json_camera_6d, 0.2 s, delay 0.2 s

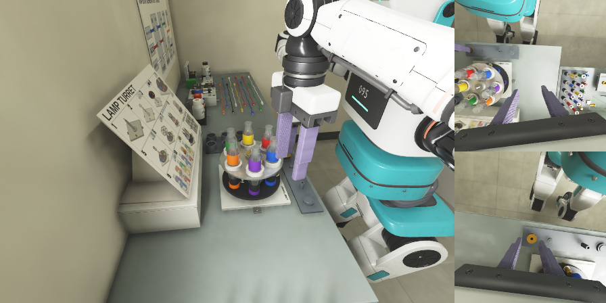R 233 -21 845, 5 81 58, 7 58 -81, 46. L 128 22 442, 4 81 58, 27 55 -79, 60. Base. Camera 547, -5 -81 -58
{"right": {"position": [0.233, -0.021, 0.845], "rotation": [0.996, -0.080, 0.031, 0.072, 0.581, -0.811], "gripper": 0.046}, "left": {"position": [0.128, 0.022, 0.442], "rotation": [0.961, -0.194, 0.196, 0.272, 0.552, -0.788], "gripper": 0.060}, "base": [0.000, 0.000, 0.000]}

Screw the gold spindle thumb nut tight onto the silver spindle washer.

{"right": {"position": [0.235, -0.016, 0.846], "rotation": [0.996, -0.079, 0.031, 0.071, 0.578, -0.813], "gripper": 0.046}, "left": {"position": [0.153, 0.082, 0.367], "rotation": [0.988, -0.124, 0.095, 0.149, 0.570, -0.808], "gripper": 0.060}, "base": [0.000, 0.000, 0.000]}
